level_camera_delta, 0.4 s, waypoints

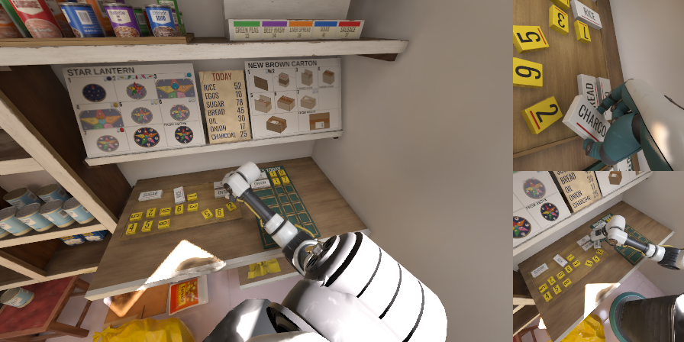R -107 600 564, 12 95 29, -90 -2 44, 25, tips 15 19 124, 15 73 125, 6 45 63, -10 43 56, -22 42 51. Base. Head -45 40. Camera 660, 0 65 76, 100 0 0

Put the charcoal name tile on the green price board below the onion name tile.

R573500512500554499486t501512498i501489498m500500500r500499501l500500500 B500500500
